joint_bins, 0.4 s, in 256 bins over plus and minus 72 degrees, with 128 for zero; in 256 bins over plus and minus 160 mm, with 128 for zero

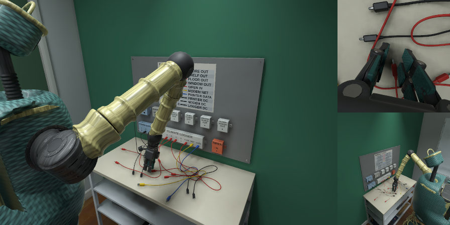R joints 120 16 24 118 -62 -17 -41, 600 -75 39, -4 22 -97, 98 21 1, 28. Torso joints 709. Camera -180 -747 766, 79 52 -34, 54 -84 -2

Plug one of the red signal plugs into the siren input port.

133 126 123 128 127 124 129 64 128
